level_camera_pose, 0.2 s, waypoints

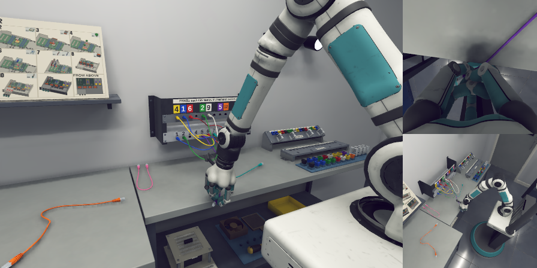R 57 436 672, -16 98 15, 90 21 -37, 8, tips 0 2 139, -14 4 115, 5 14 140, -7 18 142, 21 7 90. Base. Camera 1308, 0 27 96, 100 -2 0
R514609418484598515590521463008t500500500i500500500m500500500r500500500l500500500 B500500500

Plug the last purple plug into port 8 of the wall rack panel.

R514609419484598515590521463005t500516485i496502493m496489494r500491497l499499504
